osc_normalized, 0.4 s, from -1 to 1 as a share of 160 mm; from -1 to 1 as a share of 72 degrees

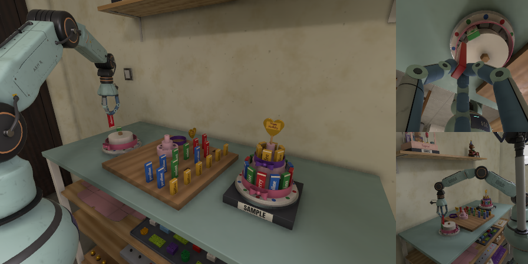R 510 369 1033, -4 2 -100, -1 -100 -2, 6, tips 0 -17 146, 6 5 144, -6 5 144. Base. Camera -73 -555 1286, 79 51 -34, 55 -84 0

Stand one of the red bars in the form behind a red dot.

[-0.005, -0.003, -0.325, -0.004, 0.006, 0.014, 0.93, 0.000, 0.000, 0.000, 0.006, 0.000, 0.006, -0.006, 0.000, 0.006, 0.000, 0.000, 0.000]
